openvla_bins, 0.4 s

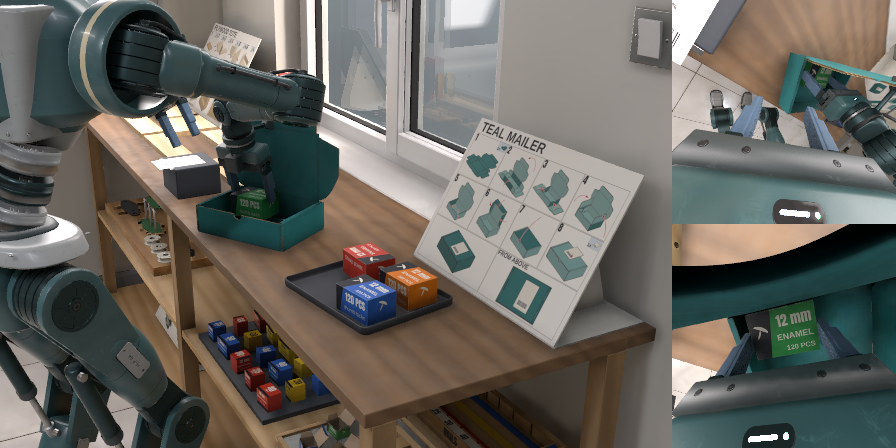R -181 -67 1859, 16 82 55, 84 18 -51, 85. L -337 -196 1893, 44 90 5, 73 -32 -61, 58. Base. Camera 669, -1 -93 -36

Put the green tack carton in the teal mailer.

124 136 135 128 128 128 193 128 128 128 128 128 128 134 128 128 128
